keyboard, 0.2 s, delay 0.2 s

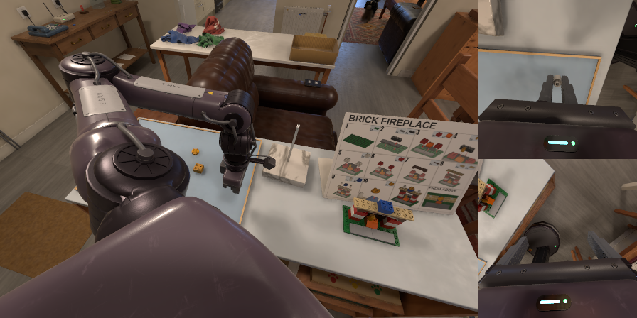R 516 282 -76, 4 100 1, 51 -1 -86, 110. L -6 538 327, 0 100 0, -28 0 -96, 14. Base. Head 54 50. Camera 635, 0 77 63, 100 0 0

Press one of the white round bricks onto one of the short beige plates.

L> d22 r4 s3 x14
